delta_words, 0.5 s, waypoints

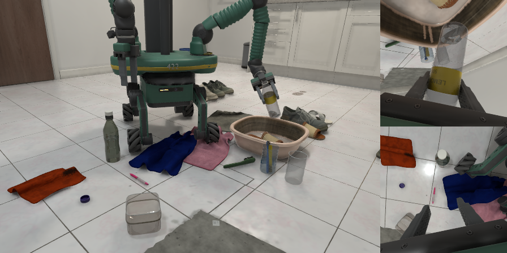R -235 208 1010, 1 100 0, 33 0 94, 60. L 395 323 1214, 15 52 -84, 90 -41 -10, 56. Base. Camera 600, 1 36 93, 100 -2 0

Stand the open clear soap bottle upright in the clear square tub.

R right 0 tipaway 0 L left 95 up 71 near 79 tipnear 7 cw 4 tipleft 26 close 4 B500500500
